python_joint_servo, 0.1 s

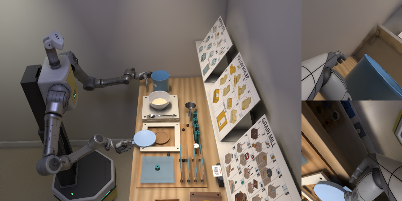R joints -14 66 -42 130 -22 -36 -107, 461 -319 33, 96 27 0, 0 0 -100, 11, tips 15 31 134, 17 70 135, 7 47 80, -11 43 72. L joints 9 25 -9 100 23 -24 87, 712 296 81, 61 -76 -22, -78 -63 2, 104, tips 6 38 116, 25 -142 112, 7 -143 112, -11 -143 108. Torso joints 773. Base. Camera 520 -1621 1432, 6 78 -63, 99 -12 -6
right.servo_j([-0.251, 1.157, -0.725, 2.265, -0.383, -0.632, -1.862])
right.gripper.move(0.011)
right.move_thumb(0.015, 0.031, 0.134)
right.move_index(0.017, 0.070, 0.135)
right.move_middle(0.007, 0.047, 0.080)
right.move_ring(-0.011, 0.043, 0.072)
left.servo_j([0.153, 0.443, -0.158, 1.741, 0.405, -0.416, 1.517])
left.gripper.move(0.104)
left.move_thumb(0.006, 0.038, 0.116)
left.move_index(0.025, -0.142, 0.112)
left.move_middle(0.007, -0.143, 0.112)
left.move_ring(-0.011, -0.143, 0.108)
torso.move(0.773)
base.move(0.000, 0.000, 0.000)

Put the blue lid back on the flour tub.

right.servo_j([-0.213, 1.155, -0.745, 2.261, -0.358, -0.647, -1.869])
right.gripper.move(0.000)
right.move_thumb(0.016, 0.036, 0.133)
right.move_index(0.017, 0.064, 0.134)
right.move_middle(0.007, 0.047, 0.079)
right.move_ring(-0.011, 0.043, 0.070)
left.move_thumb(0.006, 0.040, 0.115)
